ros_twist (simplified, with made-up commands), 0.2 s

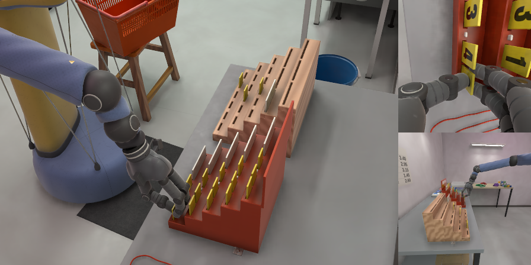R 689 -892 57, 38 -7 -92, 91 -17 38, 0, tips 0 -5 171, 15 16 179, -15 16 179. Base. Camera 938 -1644 1054, -16 71 -69, 98 18 -4

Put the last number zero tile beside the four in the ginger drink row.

twist: {linear: {x: 0.000, y: 0.000, z: 0.000}, angular: {x: 0.00, y: 0.00, z: 0.00}}
gripper: {position: 0.008}
thumb: {thumb_x: 0.000, thumb_y: 0.000, thumb_z: 0.000}
index: {index_x: 0.000, index_y: 0.007, index_z: 0.000}
middle: {middle_x: 0.000, middle_y: 0.007, middle_z: 0.000}
cmd_vel: {linear: {x: 0.000, y: 0.000}, angular: {z: 0.00}}
